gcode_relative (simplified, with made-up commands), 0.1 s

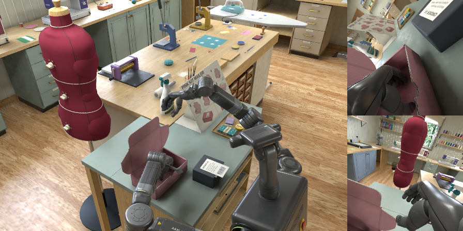R 650 -197 1105, 22 41 -88, 97 -5 22, 43, tips 15 18 125, 21 76 126, 4 76 125, -12 76 122, -28 78 110. L 569 -46 859, 20 2 -98, -21 98 -2, 52, tips 15 -13 125, 21 -79 126, 4 -81 125, -13 -82 122, -27 -83 110. Base. Camera -92 731 1920, 50 -65 -58, -80 -60 -2

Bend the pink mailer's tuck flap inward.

T1 G91 G1 X0.3 Y13.4 Z0.2 A0.1 B0.0 C0.4 S39.5
T1 M100 (thumb) -0.1 2.2 0.0
T1 M100 (index) 0.0 -3.0 0.0
T1 M100 (middle) 0.0 -3.8 0.2
T1 M100 (ring) 0.0 -3.0 0.0
T1 M100 (little) 0.1 -1.1 0.0
T2 G91 G1 X0.8 Y0.5 Z-0.3 A0.0 B0.0 C0.0 S54.3
